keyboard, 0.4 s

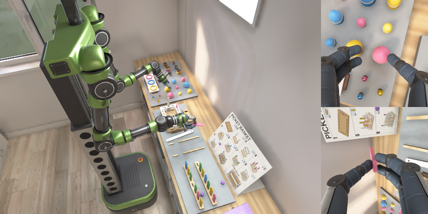R 144 1067 880, 71 66 25, -63 75 -19, 1, tips 0 -10 145, 12 9 147, -12 8 147. L -7 1166 1395, 39 88 29, 40 12 -91, 43, tips 0 31 145, 12 -30 146, -12 -29 146. Base. Camera 2070, -5 71 70, 100 7 0

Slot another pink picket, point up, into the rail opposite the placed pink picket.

R> a72 r9 w69 i3 e2 j9 x1
